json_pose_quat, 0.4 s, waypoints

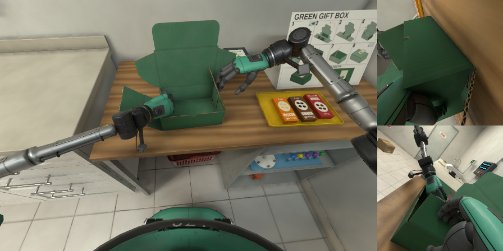R 525 -146 130, -4 37 -93, -9 92 37, 56, tips 15 11 125, 21 83 125, 4 83 126, -13 84 122, -27 86 109. L 538 100 49, 87 16 -46, -18 98 -1, 0, tips 13 -41 124, 21 -54 125, 4 -54 125, -13 -53 122, -28 -51 110. Base. Head 0 49. Camera 123 0 480, 57 0 -82, 0 -100 0
{"right": {"position": [0.525, -0.146, 0.130], "rotation": [0.010, 0.047, -0.981, -0.189], "gripper": 0.056, "thumb": [0.015, 0.011, 0.125], "index": [0.021, 0.083, 0.125], "middle": [0.004, 0.083, 0.126], "ring": [-0.013, 0.084, 0.122], "little": [-0.027, 0.086, 0.109]}, "left": {"position": [0.538, 0.100, 0.049], "rotation": [0.517, -0.080, 0.851, 0.043], "gripper": 0.000, "thumb": [0.013, -0.041, 0.124], "index": [0.021, -0.054, 0.125], "middle": [0.004, -0.054, 0.125], "ring": [-0.013, -0.053, 0.122], "little": [-0.028, -0.051, 0.110]}, "base": [0.000, 0.000, 0.000], "head": [-0.001, 0.850]}

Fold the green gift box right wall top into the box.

{"right": {"position": [0.521, -0.112, 0.095], "rotation": [0.008, 0.048, -0.985, -0.163], "gripper": 0.061, "thumb": [0.015, 0.009, 0.125], "index": [0.021, 0.085, 0.125], "middle": [0.004, 0.086, 0.126], "ring": [-0.013, 0.085, 0.122], "little": [-0.027, 0.087, 0.109]}, "left": {"position": [0.539, 0.101, 0.047], "rotation": [0.519, -0.080, 0.849, 0.046], "thumb": [0.016, -0.059, 0.116], "index": [0.020, -0.044, 0.121], "middle": [0.004, -0.049, 0.122], "ring": [-0.012, -0.051, 0.120]}}
